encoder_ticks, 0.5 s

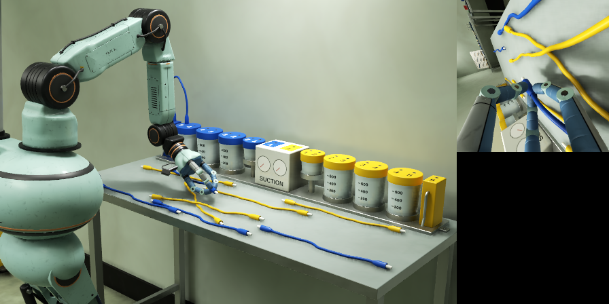R joints 2 58 117 -90 57 39, 382 -224 43, -1 -84 -54, 65 41 -64, 8, tips 0 -18 144, 9 3 145, -9 4 145. Torso joints 315. Base. Camera -973 -1488 676, 72 64 -27, 66 -75 0
2068,2704,3374,1020,2699,2488,8,0,-18,144,9,3,145,-9,4,145,315,0,0,2048

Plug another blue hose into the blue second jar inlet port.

2068,2681,3387,1028,2699,2475,17,0,2,133,-20,-11,122,20,-11,121,315,0,0,2048
